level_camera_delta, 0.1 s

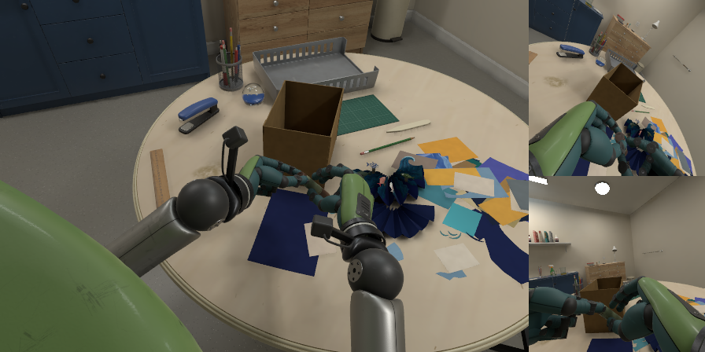R 89 506 482, -49 53 69, 50 -48 72, 15, tips 15 33 125, 24 61 126, 6 64 125, -10 40 66, -22 39 59. L 55 491 492, 90 38 20, 31 -25 -92, 3, tips 16 -35 124, 15 -61 125, 6 -45 63, -10 -43 56, -22 -41 51. Camera 677, -1 70 71, 100 1 0

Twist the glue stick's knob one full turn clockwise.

R495505507500500500491t500505500i500494500m500496500r500500500l500500500 L500500500500500500497t501476490i504525489m500500500r500500500l501500500
